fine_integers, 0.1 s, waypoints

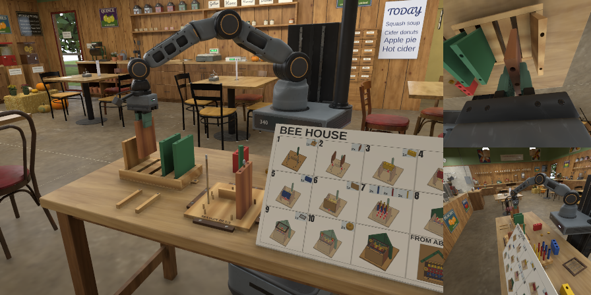R 554 -315 198, 1 0 -100, 23 -97 0, 13. Base. Camera 1210 562 468, -74 -59 -33, -62 78 -3
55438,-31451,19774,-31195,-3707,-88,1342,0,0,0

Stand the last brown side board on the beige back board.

55581,-30151,25027,-31223,-3510,-2,745,3,0,3
